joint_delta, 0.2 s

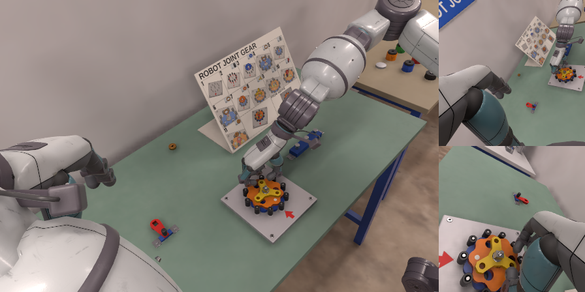R joints 146 30 -108 114 79 -46 42, 674 97 52, -1 -1 -100, 64 76 -1, 17, tips 24 32 133, 25 84 135, 8 54 93. L joints 149 60 -56 61 104 -115 -35, 669 560 479, 0 0 -100, -61 79 0, 119, tips 21 14 152, 30 -130 154, 6 -130 154. Torso joints 280. Base. Camera 380 644 820, 45 -56 -70, -83 -55 -9

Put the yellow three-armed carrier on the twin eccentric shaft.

R497503498509472498533499t500500499i500500500m500500501 Lt500500500 B500500500
